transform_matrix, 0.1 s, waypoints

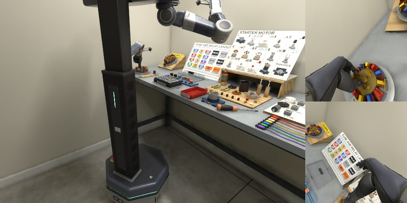R 462 -373 1237, 0 0 -100, 100 0 0, 96, tips 15 -12 123, 21 106 124, 4 106 125, -13 107 122, -28 104 102. L 481 262 923, 5 5 -100, -72 -70 -7, 4, tips 16 -33 124, 16 -61 124, 6 -44 63, -10 -41 57, -22 -41 52. Base. Camera -860 -659 1267, 79 46 -40, 50 -87 -1
right matrix: 0.000 1.000 -0.002 0.462 1.000 0.000 0.002 -0.373 0.002 -0.002 -1.000 1.237; gripper: 0.096; thumb: 0.015 -0.012 0.123; index: 0.021 0.106 0.124; middle: 0.004 0.106 0.125; ring: -0.013 0.107 0.122; little: -0.028 0.104 0.102
left matrix: 0.698 -0.715 0.047 0.481 -0.717 -0.696 0.048 0.262 -0.001 -0.067 -0.998 0.923; gripper: 0.004; thumb: 0.016 -0.033 0.124; index: 0.016 -0.061 0.124; middle: 0.006 -0.044 0.063; ring: -0.010 -0.041 0.057; little: -0.022 -0.041 0.052
base: 0.000 0.000 0.000

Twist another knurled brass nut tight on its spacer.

right matrix: 0.000 1.000 -0.001 0.462 1.000 0.000 0.000 -0.372 0.000 -0.001 -1.000 1.237
left matrix: 0.626 -0.779 0.050 0.481 -0.780 -0.624 0.044 0.263 -0.003 -0.067 -0.998 0.922; gripper: 0.005; index: 0.016 -0.062 0.124; middle: 0.006 -0.044 0.064; ring: -0.010 -0.041 0.058; little: -0.021 -0.040 0.053
base: 0.001 0.000 0.001
